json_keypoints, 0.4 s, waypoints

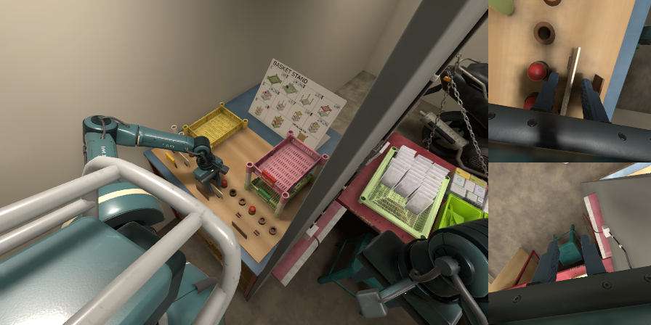R 359 -162 471, 0 0 -100, 0 100 0, 32. L 354 358 60, 4 -25 -97, -99 -15 0, 32. Base. Camera 140 -69 897, 37 44 -82, 81 -59 5
{"right": {"points": [359.8, -161.8, 591.1, 359.2, -187.5, 471.1, 359.2, -135.9, 471.2]}, "left": {"points": [349.9, 388.5, 175.6, 328.2, 354.5, 59.5, 380.1, 362.2, 59.5]}, "base": [0.0, 0.0, 0.000]}

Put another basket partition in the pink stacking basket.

{"right": {"points": [359.6, -161.8, 591.1, 359.0, -187.6, 471.1, 359.0, -135.9, 471.2]}, "left": {"points": [349.5, 387.0, 158.8, 328.3, 353.3, 42.6, 380.1, 361.0, 42.7]}, "base": [0.1, 0.0, 0.000]}
